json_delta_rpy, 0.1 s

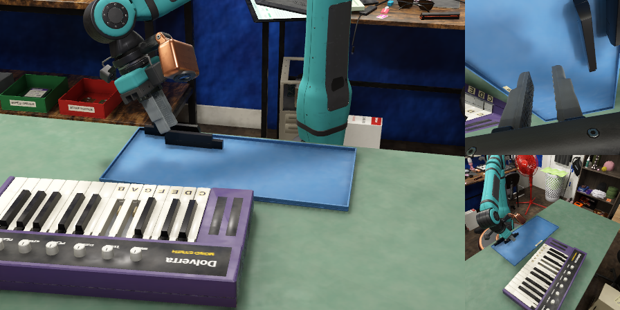R 492 -196 77, 3 48 -87, -100 2 -2, 21. Camera 1556 345 660, -82 -31 -48, -35 94 -1

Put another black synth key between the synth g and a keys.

{"arm": {"position": {"x": -10.9, "y": -1.7, "z": -2.1}, "rotation": {"roll": -0.2, "pitch": 0.0, "yaw": 0.8}}}
